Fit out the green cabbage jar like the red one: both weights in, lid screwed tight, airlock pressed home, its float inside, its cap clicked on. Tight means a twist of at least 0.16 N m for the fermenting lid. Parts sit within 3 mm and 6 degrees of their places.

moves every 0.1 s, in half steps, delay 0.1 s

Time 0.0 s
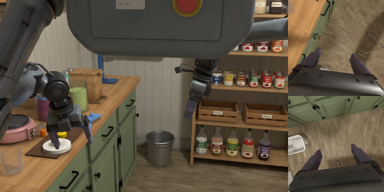C519 R541607519471596504521502598094e614524469 L445615475511595528599486507094e427554380

hold
B502501499
B509502497
B518504493
B526506490
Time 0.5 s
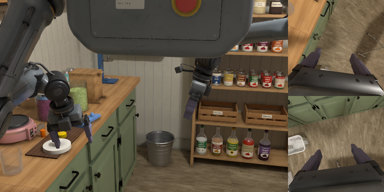C519 R542608521471596504521502598094e615524470 L445616478512595528599486507094e427554382

B534508487
B541509484
B548511482
B554512480
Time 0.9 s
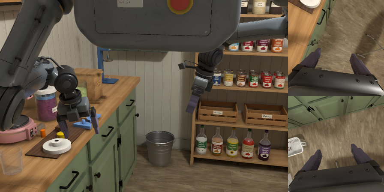C519 R547608536471596505526502597094e617524481 L449615497513595527599486502094e426554400

B559513478
B562513476
B565514475
B566514475
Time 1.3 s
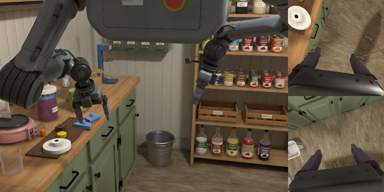C519 R556607561472596508532502595094e622524500 L455615529515595526599486496094e426554432

B567514474
B566514475
B564514476
B561514477
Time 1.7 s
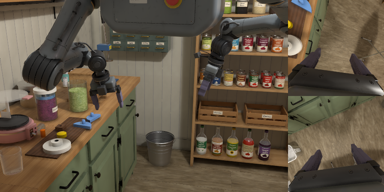C519 R569607587472596510540502592094e630524521 L466615563517595525598486488094e429554469

B557513478
B552511480
B546510482
B539509485
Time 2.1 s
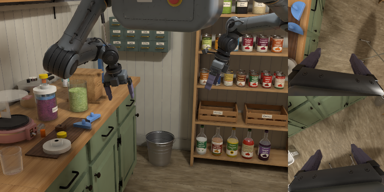C519 R581607608473596511545502589094e637524539 L476615591518595524597486481094e434554501

B532507488
B524505491
B515504494
B506502497
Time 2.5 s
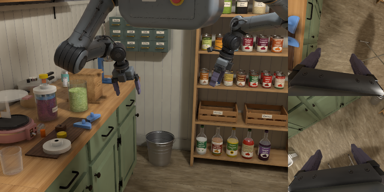C519 R588607619474596512549502587094e643524549 L483615605519595523597486478094e437554519

hold
hold
hold
hold
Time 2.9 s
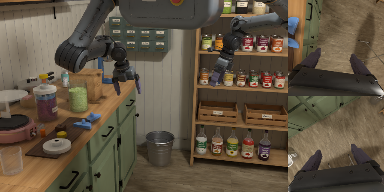C519 R588608619473596512549502587094e643524550 L483615606519595523596486478094e438554521

hold
L495492504498496499500e483500516
L488486509496490500460e463498536
L467488522493480500460e437490564
L448496534489468498460e417478585
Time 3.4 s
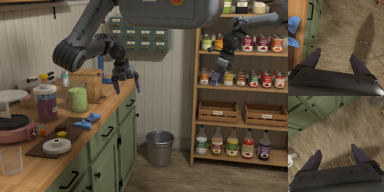C519 R588607619473596512549502587094e643523550 L482614607519596523597485481094e434554524

L432512545485458498500e412466592
L426528551482452498500e422458588
L424538554482448498460e434454584
L423544551484446499466e457466570
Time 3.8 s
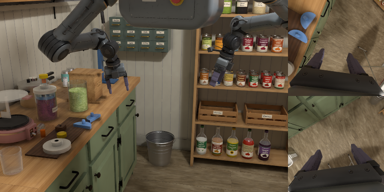C519 R588607619473596512549502587094e643524550 L468616616514598517598484513066e416547543

L423546551486446500500
L426548551486448503500e496500552
L427550549486448503500e495496558
L427550549488448504500
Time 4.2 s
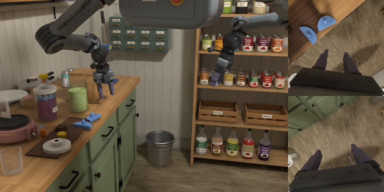C519 R588607619474596512549502587094e643523550 L451627627508599510584488553042e411543557

L431554547490448505500
L436556543490450505500
L448552534491460506500
L462544523494468506500
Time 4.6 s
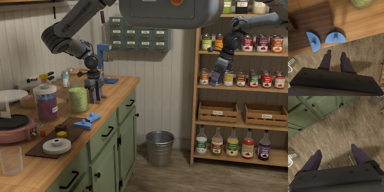C519 R588608619474596512549502587094e643524550 L436639638503600503557496582032e413546569

L478532512498480503500
L492518505499492502500
L499508502
hold
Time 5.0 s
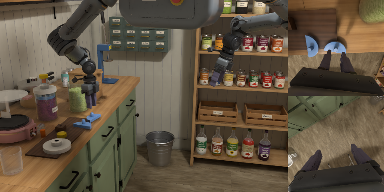C519 R588608619474596512549502587094e643523550 L430646641500600500543500590032e417549574

hold
hold
hold
L501508498
L499518497
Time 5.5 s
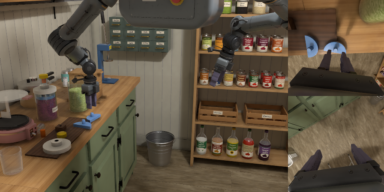C519 R588607619474596512549502587094e643523550 L430646642500600500543500590032e417549574

L499530497
L501538498
L501538498
L500534500502502501500
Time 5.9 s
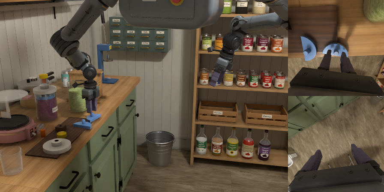C519 R588607619474596512549502587094e643523550 L430654641500600500543500590032e419550575

L500524500
L500514500500500500500
hold
hold
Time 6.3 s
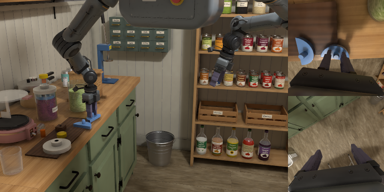C519 R588607619474596512549502587094e643523550 L430658641500600500544500590032e421552576

L501500498500500500477
hold
hold
hold
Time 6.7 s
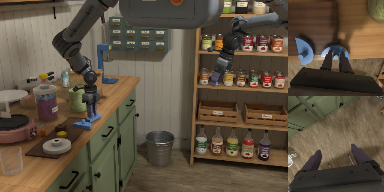C519 R588607619474596512549502587094e643523550 L430658641500600500544500590018e421552576

hold
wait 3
L499484502500502500500e499500494
L500466504500504500500
L500440514500510500500
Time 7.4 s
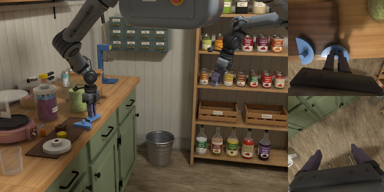C519 R588607619474596512549502587094e643523550 L430657641500600500544500590017e421552575

L499418528500516500500
L496412545500520500500
L498416560500524500500e481462557
L499422573500526500500e478442581
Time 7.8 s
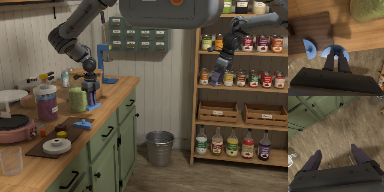C519 R588608619473596512549502587094e643523550 L430641646500600501554500584017e416546578

L500428580498526499500e481428592
L498432583498526499500e494426593
L499436584500526500500e506434589
L499440589500526500500e523452580
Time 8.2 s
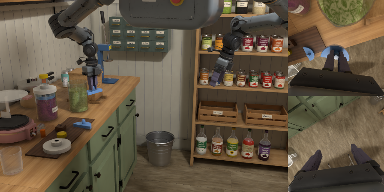C519 R588607619474596512549502587094e643524550 L430625664500600500570500572017e413532597

L498446591500524500500
L498450591502524501500
L499454589502524501500
L501456585500522500500
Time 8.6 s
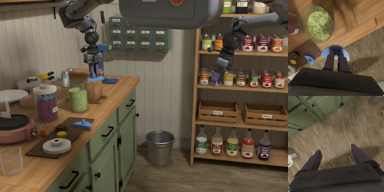C519 R588607619474596512549502587094e643524550 L429613683500600500582500557017e421525614

L501460581500520500500
L501466567502516501500e573468564
L501476548502512501500e557470545
L503490525500508500500
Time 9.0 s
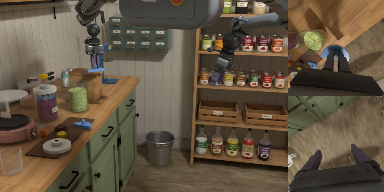C519 R588607619474596513549502587094e643524550 L429605700500600500590500544017e437519630

L502496513
hold
hold
hold
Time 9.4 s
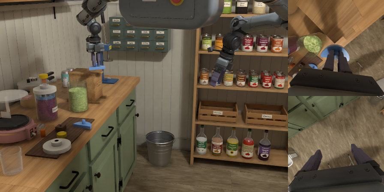C519 R588608619474596512549502587094e643524550 L429603703500600500591500541017e442515634

hold
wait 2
L493498496500490500500
L487500490500478500500
L477502481500460500500
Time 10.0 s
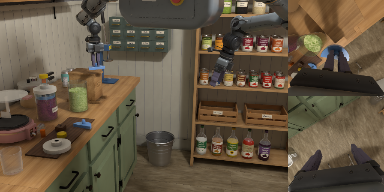C519 R588607619474596512549502587094e643524550 L428603703500600500589500546017e441516633

L469504474500444500500
L461506471500432500500
L459506467500426500500
L457506466500424500500
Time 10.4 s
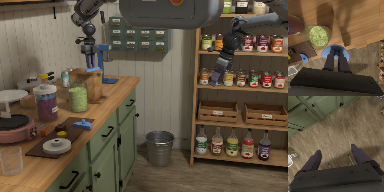C519 R588607619473596512549502587094e643524550 L421605697500600500560500580017e434519628

L457508466500424500500
L459510467500424500500
L459510467500426500500
L459510467500426500500
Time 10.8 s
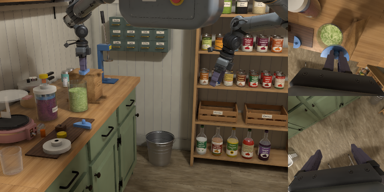C519 R588607619473596512549502587094e643524550 L412607689500600500506500600017e426522621

L461512468500424500500
L462516470500426500500
L464520471500430500500e487518475
L472522478500440500500
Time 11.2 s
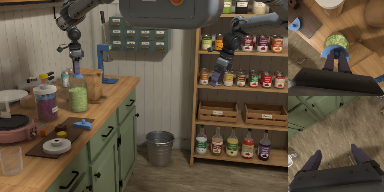C519 R588607619473596512549502587094e643524550 L403610682500600500451500587017e420524615

L482524484499456502500
L490516494499476502500
L497510498500490500500
hold
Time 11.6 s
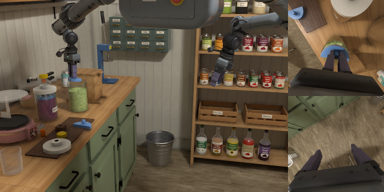C519 R588607619474596512549502587094e643524550 L400614679500600499429500570017e420527612

hold
hold
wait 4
L500506500
L500518500
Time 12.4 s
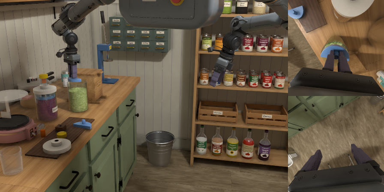C519 R588607619474596512549502587094e643524550 L400615679500600500428500570017e420527612

L502534501
L500546500
L500550500
L499546502
